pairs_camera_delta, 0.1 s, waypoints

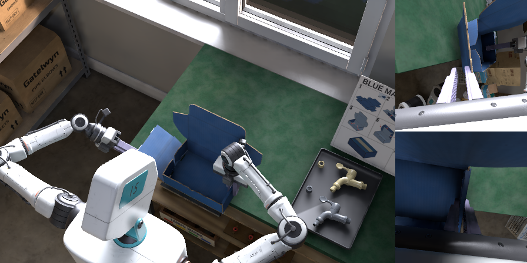R 125 208 1944, 5 53 85, 86 41 -31, 9. L -202 98 2007, 84 49 24, 40 -25 -88, 19. Base. Camera 2549, -3 -52 -85

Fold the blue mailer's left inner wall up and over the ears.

R: position x=-12 y=-3 z=+6 rotation rx=+0.3 ry=-1.5 rz=-0.7 grip=-5 | L: position x=+45 y=-7 z=-8 rotation rx=-0.7 ry=+1.0 rz=-1.0 grip=+28 | base forward=+0 left=+0 turn_left=+0.0
